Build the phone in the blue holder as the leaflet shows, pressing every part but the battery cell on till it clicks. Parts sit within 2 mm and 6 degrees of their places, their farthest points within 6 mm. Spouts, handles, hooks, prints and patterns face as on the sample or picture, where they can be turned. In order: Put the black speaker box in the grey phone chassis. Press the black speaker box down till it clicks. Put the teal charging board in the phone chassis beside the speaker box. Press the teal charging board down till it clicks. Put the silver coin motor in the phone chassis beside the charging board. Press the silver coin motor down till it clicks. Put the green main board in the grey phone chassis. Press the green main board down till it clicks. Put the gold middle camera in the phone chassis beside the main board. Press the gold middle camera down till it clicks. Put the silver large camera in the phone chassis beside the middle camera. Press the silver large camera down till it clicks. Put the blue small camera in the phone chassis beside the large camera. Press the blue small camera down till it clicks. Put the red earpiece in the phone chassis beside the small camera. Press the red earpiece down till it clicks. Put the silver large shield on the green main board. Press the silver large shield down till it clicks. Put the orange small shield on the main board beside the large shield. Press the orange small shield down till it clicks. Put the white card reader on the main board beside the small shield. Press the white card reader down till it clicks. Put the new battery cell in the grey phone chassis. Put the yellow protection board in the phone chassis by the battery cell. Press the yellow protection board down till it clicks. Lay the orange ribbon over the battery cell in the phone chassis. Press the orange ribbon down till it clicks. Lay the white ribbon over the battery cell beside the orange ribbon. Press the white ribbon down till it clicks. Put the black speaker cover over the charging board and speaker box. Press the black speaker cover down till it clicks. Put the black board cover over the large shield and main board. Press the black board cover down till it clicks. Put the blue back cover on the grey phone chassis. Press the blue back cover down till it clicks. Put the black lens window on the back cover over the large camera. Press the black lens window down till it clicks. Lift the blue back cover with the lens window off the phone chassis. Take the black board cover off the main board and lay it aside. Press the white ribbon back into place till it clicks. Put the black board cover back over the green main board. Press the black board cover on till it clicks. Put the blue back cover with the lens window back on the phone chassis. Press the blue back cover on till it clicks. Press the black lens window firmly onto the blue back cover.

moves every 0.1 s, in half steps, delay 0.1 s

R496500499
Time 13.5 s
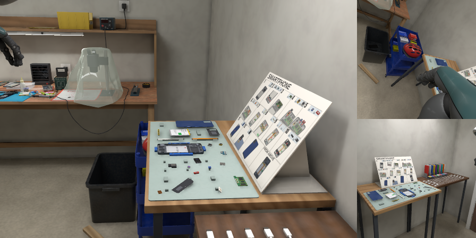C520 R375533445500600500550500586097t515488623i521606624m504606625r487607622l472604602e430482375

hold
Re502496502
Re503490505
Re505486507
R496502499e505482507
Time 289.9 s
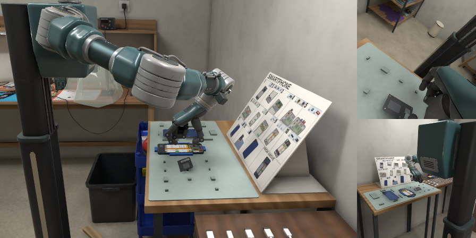C520 R508596456501600494401500487029t516517607i516578607m506544574r490540566l479539560e490532400

R498502502504510501500t499497502i499502502
R498506500506524501500e489498484
R501514496510546500500
R501518494513564498500t500499501
R499522492515574497500
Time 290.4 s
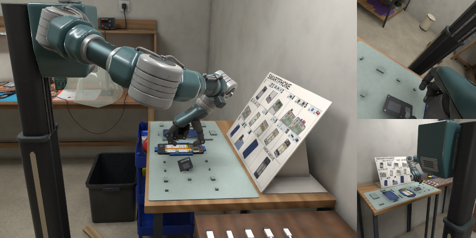C520 R508597456500600498400500503033t515514608i515580609m506544574r490540566l479539560e487532397

R499522494517578495500
R501522494518580491500e433498435
R501522494514580488500
R499522494512578488500
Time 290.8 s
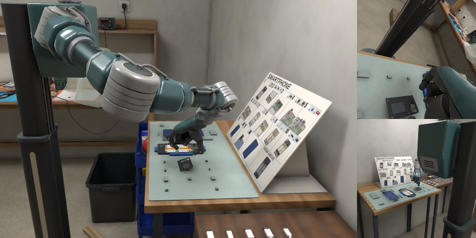C520 R509602454505600508416500554033t515514609i515580609m506544574r490540566l479539560e475534385

R499522496511578486500
R499522496509578483500
R499520496507574483500
R496514497506556487500
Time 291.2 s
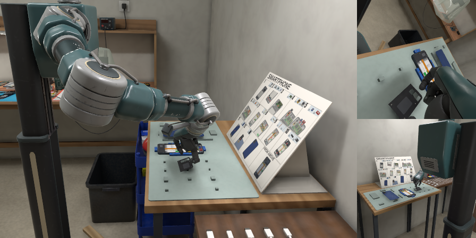C520 R510606453519598508457501590033t515514609i515580609m506544574r490540566l479539560e461532374

R498510502504536491500
R497504504501518494500
hold
R498498502
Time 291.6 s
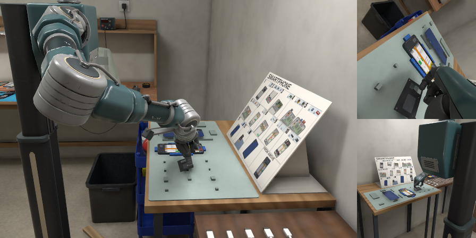C520 R510609452527596504485500599033t515514609i515580609m506544574r490540566l479539560e455530371

hold
hold
R498510502500500502500
R498520502500502502500
R498520502
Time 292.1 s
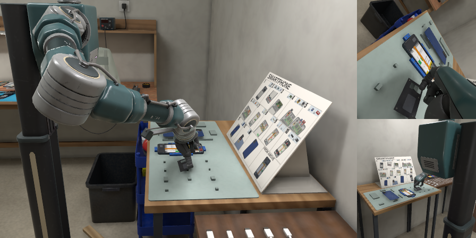C520 R510609452528596504485500599033t515514609i515580609m506544574r490540566l479539560e455530370

R498512502
hold
R496502501498500500500
hold
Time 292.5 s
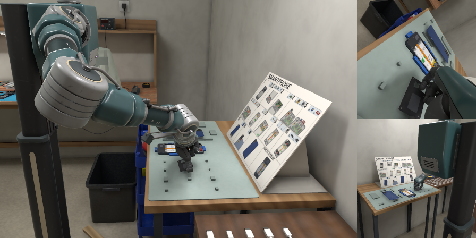C520 R510612452527596504486500599033t515514609i515579609m506544574r490540566l479539560e455531371

Ri500501501
hold
Rt501505498i501495499
hold
Rt501504498
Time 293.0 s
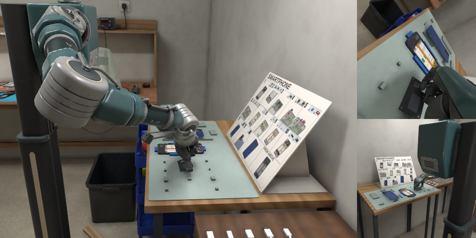C520 R510612452527596503486501599032t515515609i516579609m506544574r490540566l479539560e455531371

Rt500500501i500501500
Rt500503500i500498499m500500498r500500498l500501498
R499500504t500504500i501496499m500500497r500500497l501500497
Rt500502500i500498500m500500497l501500497
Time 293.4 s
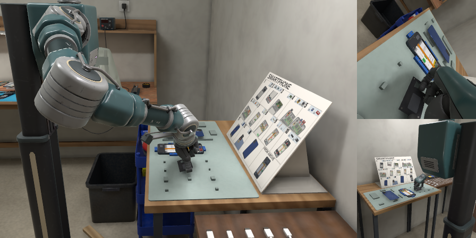C520 R510612452527596503486501599029t516517608i516577608m506544574r490540566l479539559e455531371

Rt500504498i500496498m500500497r500500497l501500498
R498500502t500505498i500496498m500500497r500500497l500500498
Rt500506498i501495498m500500497l500500498
Rm500500497r500500497l500500498
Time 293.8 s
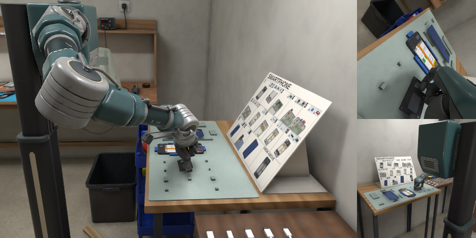C520 R510612452527596503486501599029t516517607i516577608m506544570r490540562l479539556e455532371

hold
Rm500500497r500501497l500501498
R498496502
R498490502m500500497r500501498l500501498
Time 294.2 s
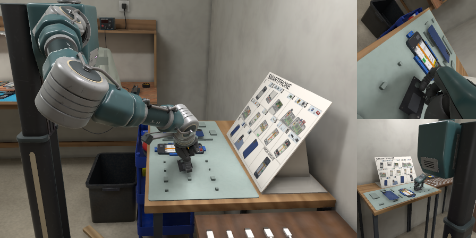C520 R510612452527596503486501599029t516517607i516577608m507544566r490541559l479540553e455532371

R502484513500500502500
R507484528499500508500m500501498r500501498l500501499e524500511
R518488556499502516500
R531494587498504524500
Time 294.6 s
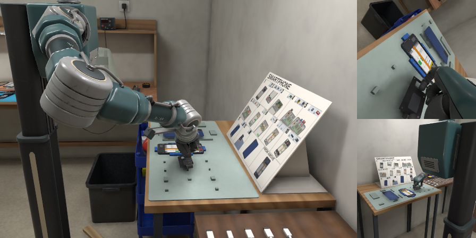C520 R511610455524597502486501599029t516517607i516577608m507544563r490542557l478541552e457531372

R537498608496506532500r499501499l500501499
R540500615496506534500
R534502600497506528500
R523504573498504520500e557518567
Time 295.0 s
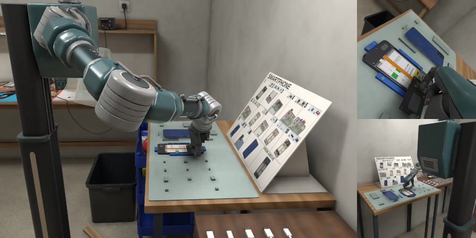C520 R518610476502600500490500599029t516517607i516577608m507545563r490543556l478542551e475539386

R511504541500502512500
R503502517
hold
hold
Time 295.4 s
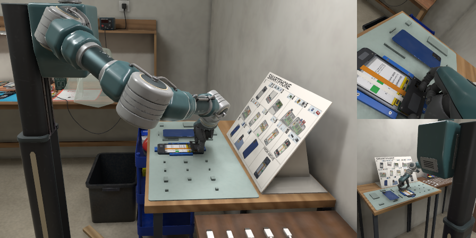C520 R520611483494600500491500600029t516517607i516577608m507545563r490543556l478542551e483542396

hold
R496502501499498492500
R494504501501498486500
R494506501500498488500
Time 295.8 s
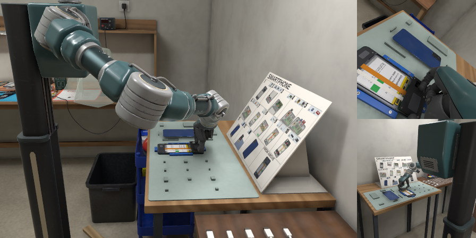C520 R520611483498600500490500600029t516517607i516577608m507545563r490543556l478542551e482542396

hold
R500502502
hold
R498500502
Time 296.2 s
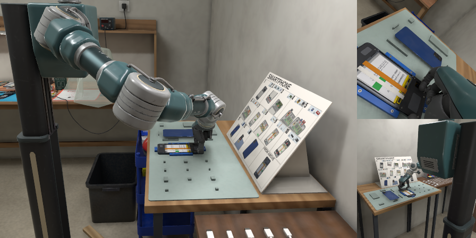C520 R520612483501600500490500599029t516517607i516577608m507545563r490543556l478542551e481542395

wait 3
Rt500504499i500496499
Rt500501500i500499500
Rt500499500i500501500
hold
Rt500498501i500502502
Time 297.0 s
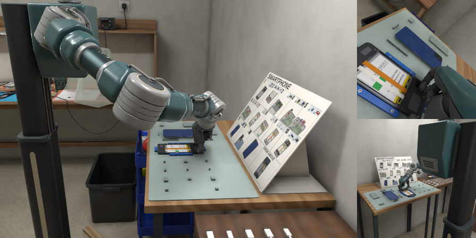C520 R520612483501600500490500599030t516517607i516577608m507545563r490543556l478542551e481542395

Rt499497502i499502502m500499503r500499502l500499502
Rm500499506r500499503l500499503
Rr500499503l501498506
Rt500499500m500500506r500499506
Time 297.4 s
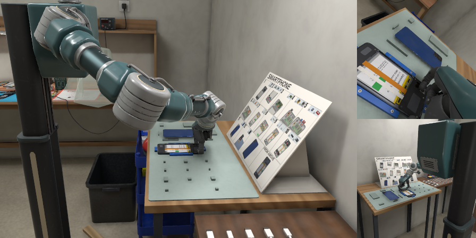C520 R520612483501600500490500599033t515514609i515579610m507544566r490542557l478541552e481542395

Rm500500505l500500503
Rm500500504l500500502
Rm500500503r500500502l500500502
Rr500500502
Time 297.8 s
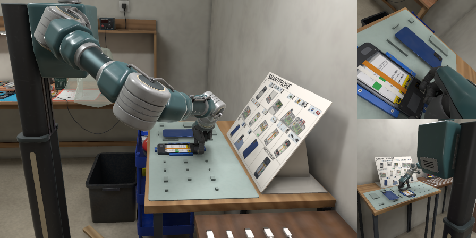C520 R520612483501600500490500599034t515513609i515580610m506544573r490541563l478540557e481542395

Rr500500502
R498492502t500498504i500504505r500500502l501499501
R498478502
R498472500498500502500t500498504
R499478494493500507500t500498502
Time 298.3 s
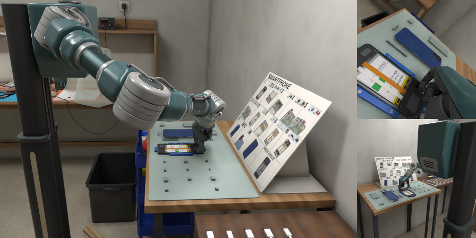C520 R520610483501600500490500599037t515512612i515583614m506544574r490540566l479539559e481541394

R501490486486500512500t500499501
R499496482481502515500
R499498482481502515500
R499500484485500514500
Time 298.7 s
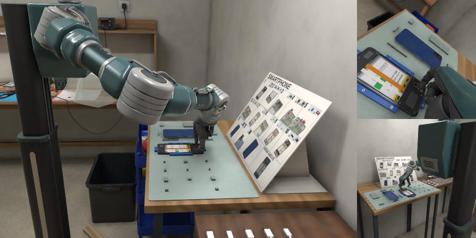C520 R520608480494599492490508599039t515510614i515584615m506544574r490540566l479539559e484539396

R498500489490500508500
hold
hold
hold
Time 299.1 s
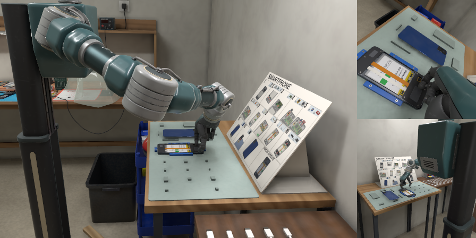C520 R520607477488598484490514598039t515510614i515584615m506544574r490540566l479539559e486538397

hold
R497502506502502498500t501506493i501494493
R496504511507504495500t501511493i501488493
R494510521514508492500t501511494i501489495
R495512528520510489500t500505499i500496499m500500499r500500499
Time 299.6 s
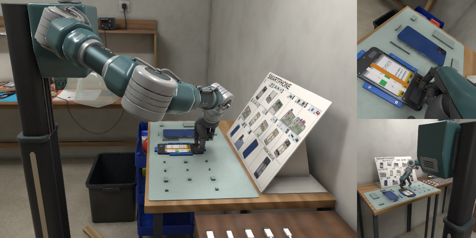C520 R520608478489598486491513599030t516516609i516577609m506544574r490540566l479539559e485538397

R493512525518508491500t500500499i500498499m499500500r500499500
R495508517514506492500t500501500i500499500r500500501
Rm500500501r500500501
Rt500504498i501494498m501500500r500500499
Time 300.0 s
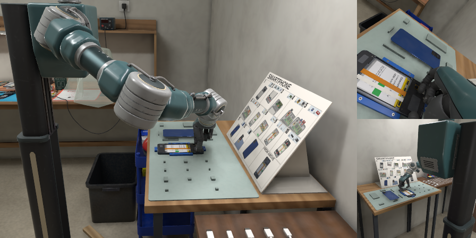C520 R519610483494600498497501600022t516521607i517572608m506544574r490540566l479539559e482542395

Rt501513495i502486494m501500497r500500497l500500498
Rt501500500i500501500m500500501r500501500l500500501
Rm500500501r500500501l500500501
R497502504
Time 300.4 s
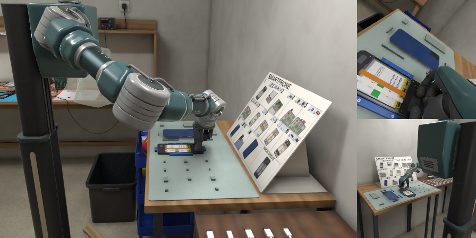C520 R519611483495600499498500600009t517530604i518562604m507544573r490540565l478539558e481542395

R497506504e504498503
R498510502
R500508502
R498506502500498500500
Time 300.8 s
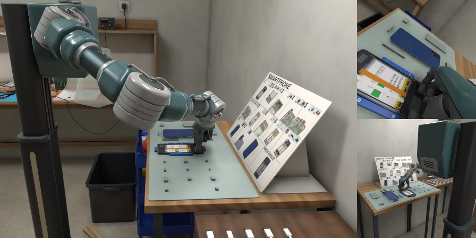C520 R519612483495600499498500600020t517523606i517571607m507544574r490540566l478539560e482542395

R498502502500494500500
R498502502500490500500
R499502504500488500500t499500500
R500502502500490500500i500500501
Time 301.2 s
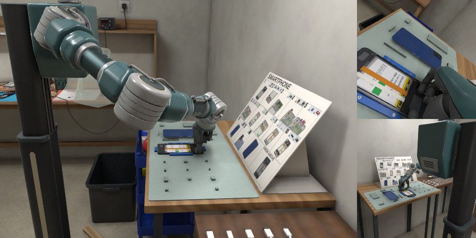C520 R519612483495600499494500600020t517523606i517571607m507544574r490540566l478539560e482542396

R498502502t499501500
R498500502
R498496502
hold
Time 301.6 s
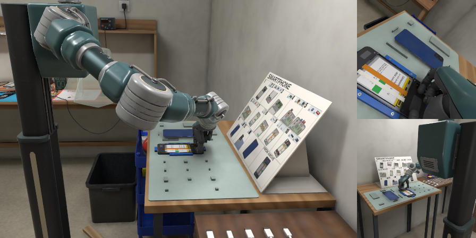C520 R520612484495600499490500599019t516523606i517570608m507544574r490540566l478539560e483542396

R498496500
hold
R498498502
hold
R498498502t500497500i499502499
R498486502t499492501i499508500
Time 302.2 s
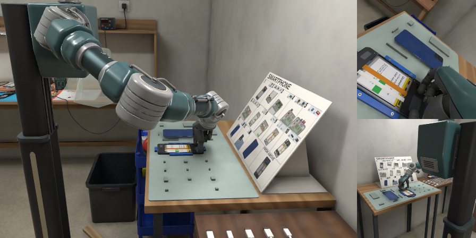C520 R519612484495600499490500599019t516524606i517570608m507544574r490540566l478539560e483542396

R498474500498500500500t498488507i498512507
R499476496494500501500
R500486490489500504500t499494505
R501494482484500507500t500497502
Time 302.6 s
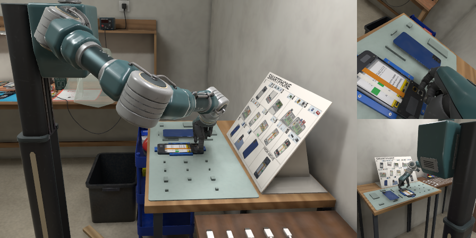C520 R520608483495600498490502599035t515513612i515582614m507544574r490540566l478539560e483540396

R502496478482500509500
R502498480484500507500
R500500488489500506500
R499500494493500503500
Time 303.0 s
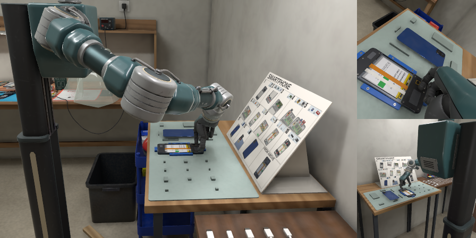C520 R520608478489599487489512599039t515510614i515583615m507544574r490540566l478539560e485538397

hold
hold
hold
R496502501500502500500
R496508501
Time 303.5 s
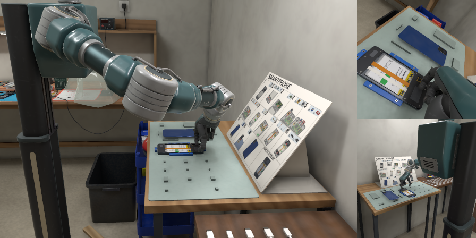C520 R520608477488598484489514598039t515510614i515583615m507544574r490540566l478539560e486538398

R496516501498502502500
R498520502
R498524502494500499500
R498528498492500499500i500502501e506502509
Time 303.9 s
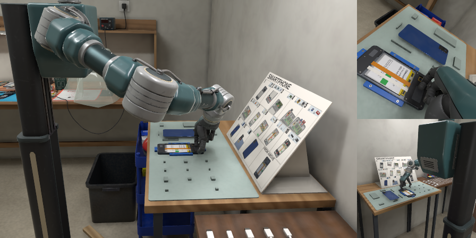C520 R520609478487598484490515598038t515510614i515581614m507544574r490540566l478539560e486539398

R499526496i499504502
Ri499506504
Ri498508505
Ri498509505
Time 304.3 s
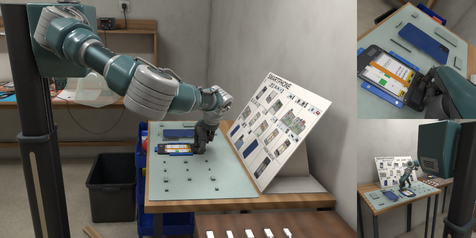C520 R520610478488598483490516598036t515510614i516578611m507544574r490540566l478539560e487538399

Ri498510506
R497510493t501506493i499499497
R497486493i500498496
R498476502494506499500t501505494
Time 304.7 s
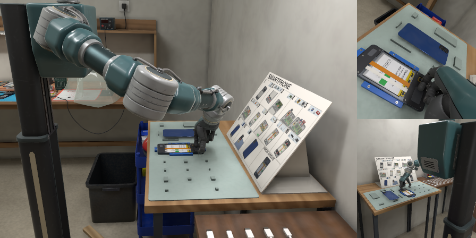C520 R520610478488598483490515598036t515512613i516579612m507544574r490540566l478539560e486538399

R499474518498516498500t501504498i501497498
R497488540502536498500t500504499i500497499
R501498561505558497500t500503500i500496499
R502500578505572493500t500509498i501490497m500500498r500500498l501500498
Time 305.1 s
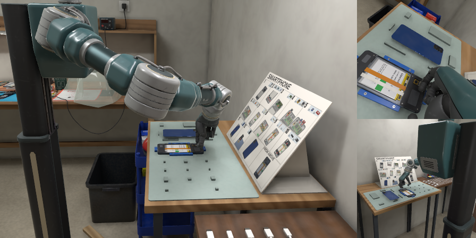C520 R520607481486598484502517599027t516518607i516575608m507544574r490540566l478539560e487537398

R501500584506576491500t500501500i500498500m499500500r500501500l501500500e502528521
R501500586506578491500i500502501r500500501e500550535
R501500586506582491500m500500501r500500501l500500501
R502498588504584489500
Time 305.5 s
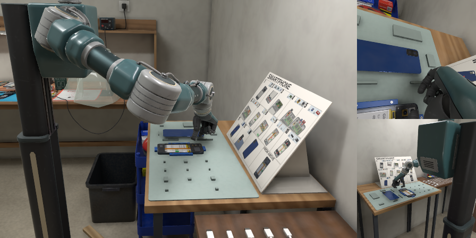C520 R521607497486599495551512585021t516522606i517571607m506544574r490540566l479539559e487543403

R502498590504584489500
R500502589502582488500
R501508586498580489500
R498512575498572489500
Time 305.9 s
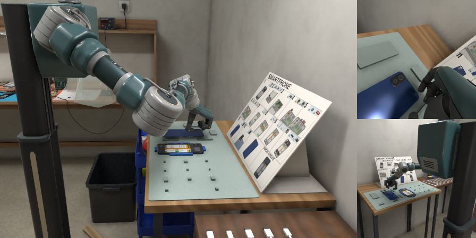C520 R522607515493600504590504544024t516520607i517573608m506544574r490540566l479539560e488556420

R498514555498554491500e500526598
R498514532497532495500e505504560
R499508514498514498500e507494528
hold
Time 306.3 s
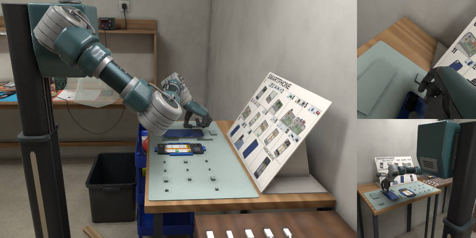C520 R522610527500600505600499507024t516520607i517573608m506544574r490540566l479539560e488563439

hold
hold
R498506500
R500510500
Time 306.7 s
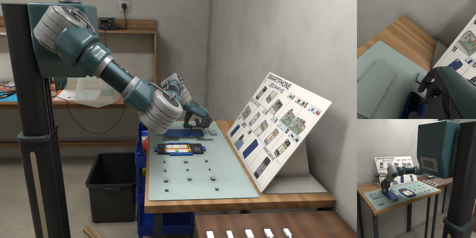C520 R522610527501600505600499505024t516520607i517573608m506544574r490540566l479539560e488562440

R500512500
R498508502
hold
R498502502
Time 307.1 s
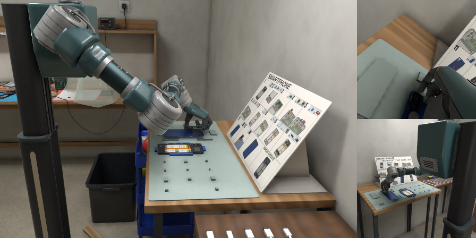C520 R523612527501600505600499505024t516520607i517573608m506544574r490540566l479539560e488563440

hold
hold
hold
Rt501505500i500495500
hold
